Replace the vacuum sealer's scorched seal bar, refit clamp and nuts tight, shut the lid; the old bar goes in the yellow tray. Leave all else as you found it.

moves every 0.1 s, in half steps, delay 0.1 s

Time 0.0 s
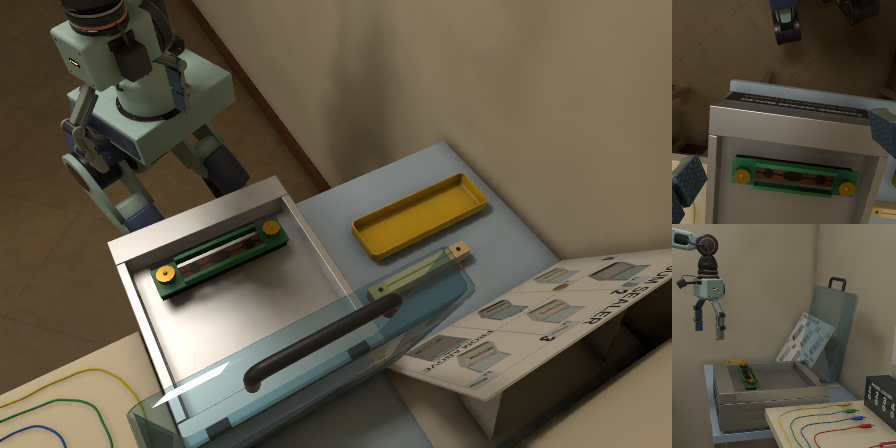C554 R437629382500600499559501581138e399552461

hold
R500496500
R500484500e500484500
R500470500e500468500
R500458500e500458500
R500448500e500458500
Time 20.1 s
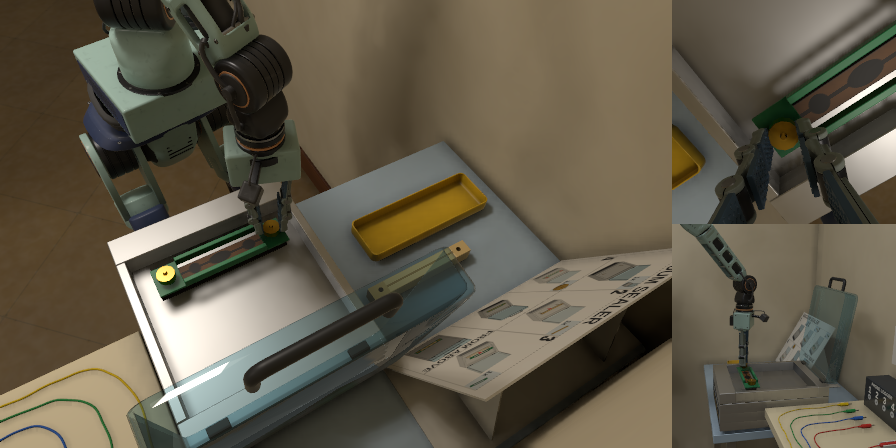C554 R481660370500600500405500470025e429532409

R498498494500430498500
hold
hold
R500498494498500500500
hold
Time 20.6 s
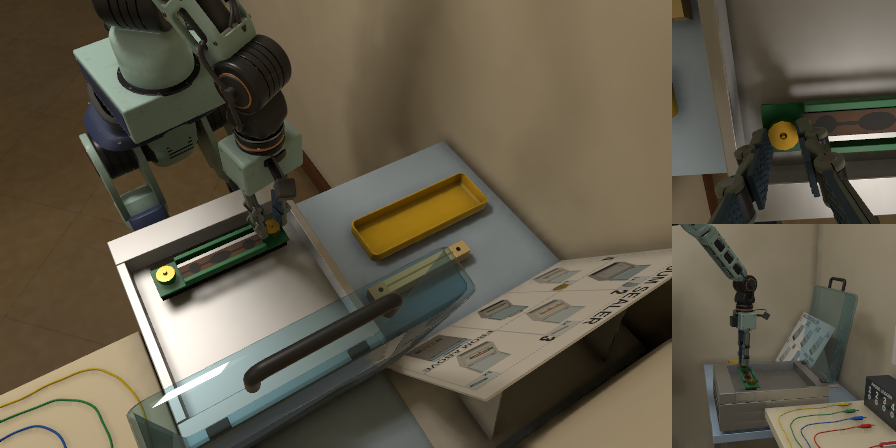C554 R481660370500600500426500433025e425533406

hold
R500500500500500500500
hold
hold
hold
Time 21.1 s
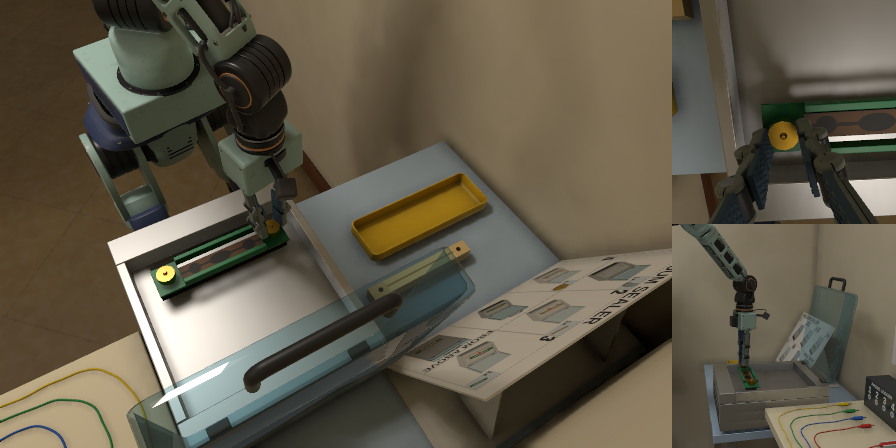C554 R481660370500600500426500432025e425533406

R500500496498552500512
R500500496498602500500
R500500496500620500500
R498500498500622500500
R500498500500620502500
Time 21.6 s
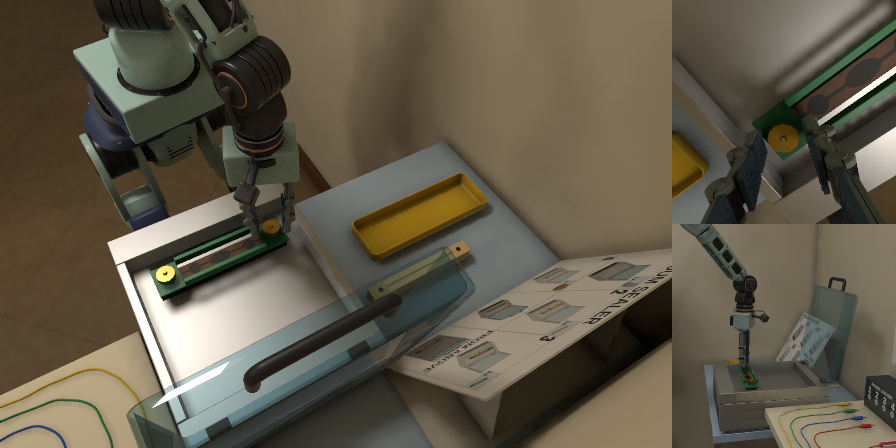C554 R481660369500600500400500496037e429531409

R500500502500620502500
R500500500500618500500
R500500500500618500500
R500500500500620502500
R502500500500620502500
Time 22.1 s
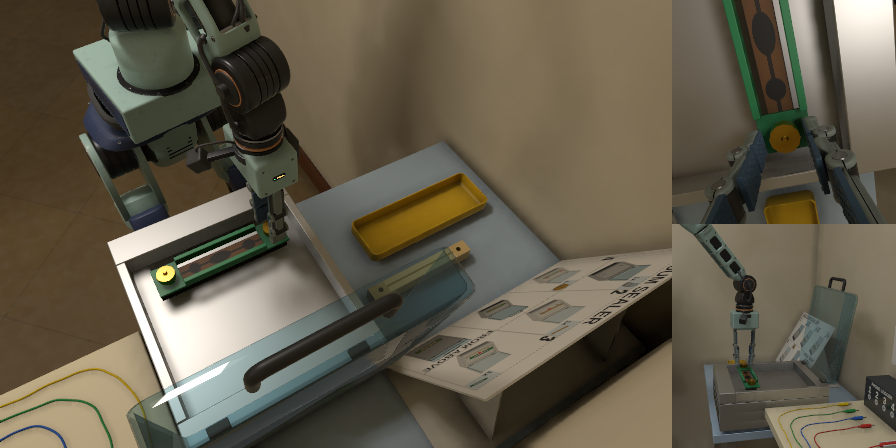C554 R481660369500600500454500589037e435530414

R500500500500618500500
R500500500500618500500
R500500500500618500500
R500500500500620500500
R500500500502620500500
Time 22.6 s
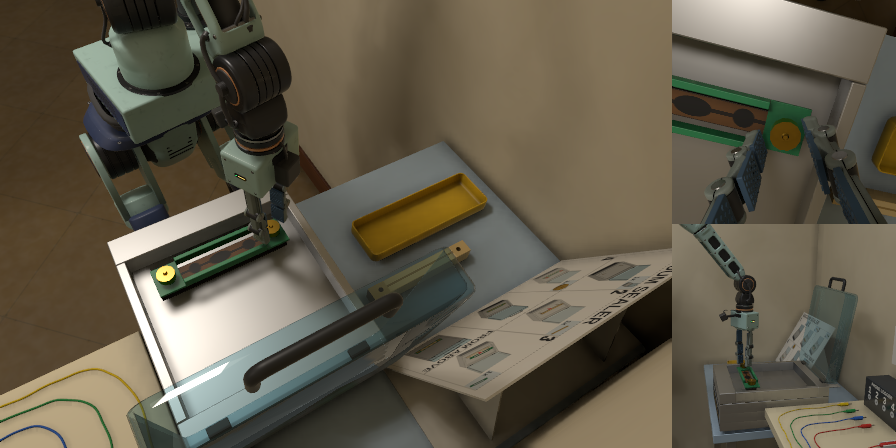C554 R481660369500600499559500581037e439529417

R500500500502620500500
R500500500500620502500
R500500500500620502500
R500500500500618502500
R500500500500618500500
